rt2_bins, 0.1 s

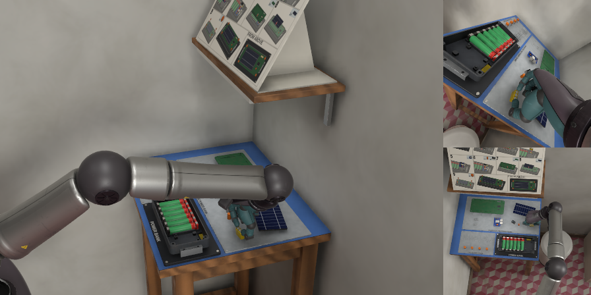R 630 -157 13, 1 3 -100, 21 98 3, 12, tips 17 27 106, 18 64 108, 6 43 75, -10 40 66, -22 39 60. Base. Camera -9 -928 771, 53 71 -47, 80 -60 0

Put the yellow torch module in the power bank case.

0 128 128 129 128 128 128 234 128 129 128 128 127 128 128 128 128 128 128 128 128 128 128 128 128 128
